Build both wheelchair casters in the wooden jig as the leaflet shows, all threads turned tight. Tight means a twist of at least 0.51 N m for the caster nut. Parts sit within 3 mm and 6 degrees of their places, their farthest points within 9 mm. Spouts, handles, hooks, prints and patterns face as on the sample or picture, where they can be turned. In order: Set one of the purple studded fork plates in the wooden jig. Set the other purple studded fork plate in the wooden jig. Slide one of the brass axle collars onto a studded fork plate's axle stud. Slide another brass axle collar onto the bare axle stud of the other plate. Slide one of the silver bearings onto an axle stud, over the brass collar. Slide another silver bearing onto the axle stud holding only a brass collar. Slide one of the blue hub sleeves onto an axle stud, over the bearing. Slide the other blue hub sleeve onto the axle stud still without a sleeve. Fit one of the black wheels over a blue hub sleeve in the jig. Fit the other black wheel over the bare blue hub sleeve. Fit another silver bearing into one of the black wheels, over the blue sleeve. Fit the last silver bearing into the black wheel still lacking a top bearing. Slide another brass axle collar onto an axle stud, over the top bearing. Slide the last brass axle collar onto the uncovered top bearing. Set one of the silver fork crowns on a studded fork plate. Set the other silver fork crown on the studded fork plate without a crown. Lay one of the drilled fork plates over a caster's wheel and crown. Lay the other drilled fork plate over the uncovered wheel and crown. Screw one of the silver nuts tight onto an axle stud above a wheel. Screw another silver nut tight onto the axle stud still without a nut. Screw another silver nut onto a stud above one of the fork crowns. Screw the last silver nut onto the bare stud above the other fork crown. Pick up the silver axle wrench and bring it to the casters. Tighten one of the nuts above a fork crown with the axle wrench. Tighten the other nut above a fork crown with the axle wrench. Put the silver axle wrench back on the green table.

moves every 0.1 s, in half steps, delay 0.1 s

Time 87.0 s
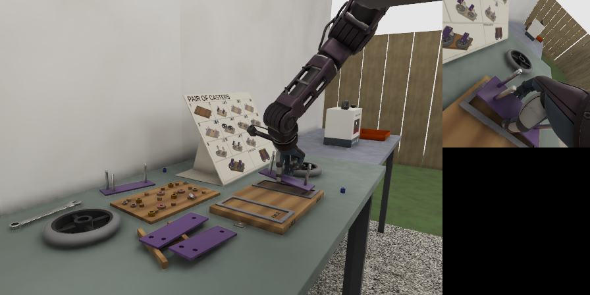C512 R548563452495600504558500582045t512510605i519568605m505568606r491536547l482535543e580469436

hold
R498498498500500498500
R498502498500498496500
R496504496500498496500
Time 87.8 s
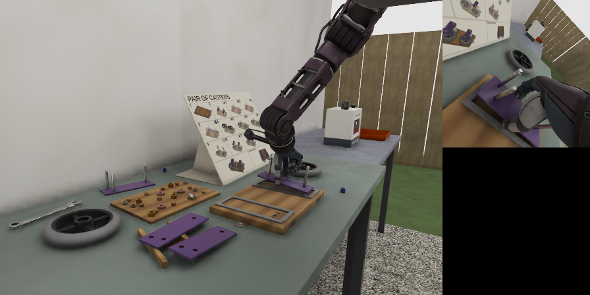C512 R547565452498600504557498582045t512510605i519568605m505568606r491536547l482535543e578471436

hold
R500500498502500498500
R498502496
R498502496
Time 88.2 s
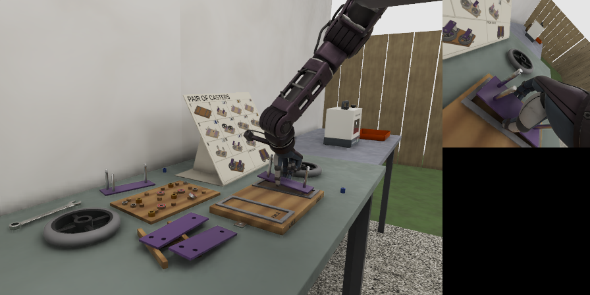C512 R547566452499600504557497582045t512510605i519568605m505568606r491536547l482535543e577471435

R498500496
R500500498
R502500500
hold
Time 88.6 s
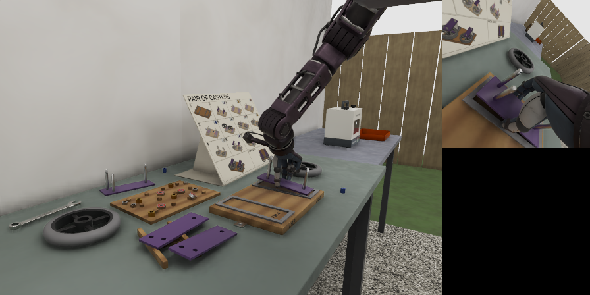C512 R547567451499600504557497582045t512510605i519568605m505568606r491536547l482535543e577472435

R500498498
R500500496
R502500496
R502498496
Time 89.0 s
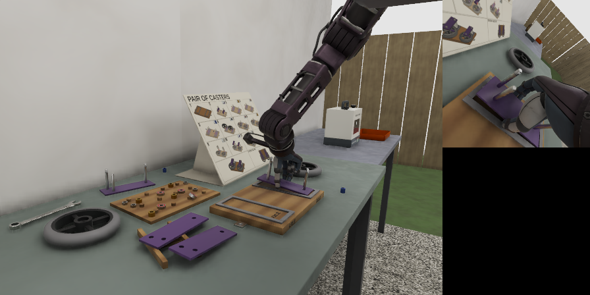C512 R547567451499600504557497582045t512510605i519568605m505568606r491536547l482535543e576473435

hold
hold
R500500498498500498500t501519497i500490499m500490498
R500502498498500496500t500507500i500496500m500497500
Rt500499500i500501500m500501500
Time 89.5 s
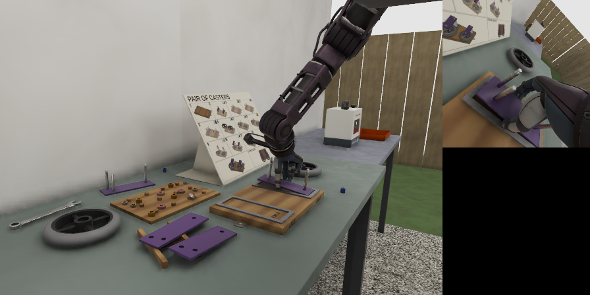C512 R548568451500600504557497582045t512510605i519568605m505568606r491536547l482535543e576473435

Rt500497500i499503500m500503500
Rt500495500i499505500m500505500
Rt500492500i500506500m500506500r500498502l500499503
Ri501504500r500498503
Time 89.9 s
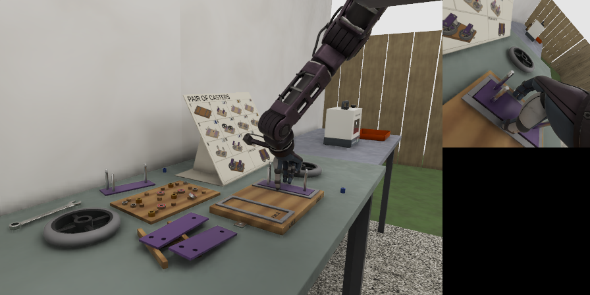C512 R548568451501600503557497582050t512508605i519571605m506571606r491536547l482535543e576473435

Rm500502499r500498506l501498505
Rt500499499l500499502
hold
Rt500501500r500500502l500500501
